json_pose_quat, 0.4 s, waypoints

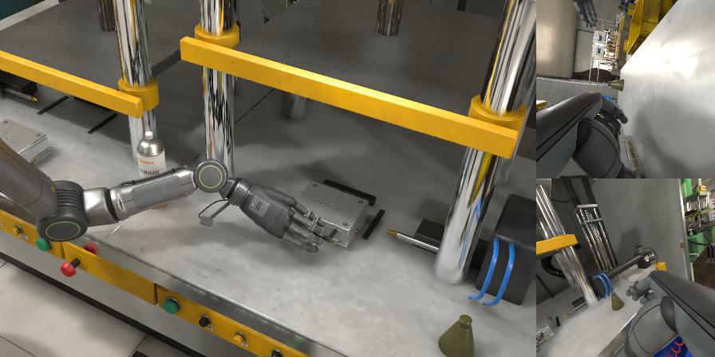R 656 -211 195, 32 75 -57, 94 -29 15, 114, tips 18 -13 147, 25 124 148, 5 125 149, -15 125 145, -33 123 122. L 742 253 33, 73 9 -67, -30 93 -20, 85, tips 17 -4 148, 25 -107 149, 4 -106 149, -15 -107 145, -32 -106 130. Camera 367 -717 1008, 23 75 -62, 96 -27 3
{"right": {"position": [0.656, -0.211, 0.195], "rotation": [0.216, -0.692, -0.555, -0.407], "gripper": 0.114, "thumb": [0.018, -0.013, 0.147], "index": [0.025, 0.124, 0.148], "middle": [0.005, 0.125, 0.149], "ring": [-0.015, 0.125, 0.145], "little": [-0.033, 0.123, 0.122]}, "left": {"position": [0.742, 0.253, 0.033], "rotation": [0.402, -0.182, 0.897, -0.031], "gripper": 0.085, "thumb": [0.017, -0.004, 0.148], "index": [0.025, -0.107, 0.149], "middle": [0.004, -0.106, 0.149], "ring": [-0.015, -0.107, 0.145], "little": [-0.032, -0.106, 0.130]}}

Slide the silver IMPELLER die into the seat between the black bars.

{"left": {"position": [0.771, 0.282, 0.033], "rotation": [0.423, -0.185, 0.887, -0.021], "thumb": [0.016, -0.004, 0.148], "index": [0.025, -0.108, 0.150], "middle": [0.004, -0.104, 0.150], "little": [-0.033, -0.109, 0.129]}}
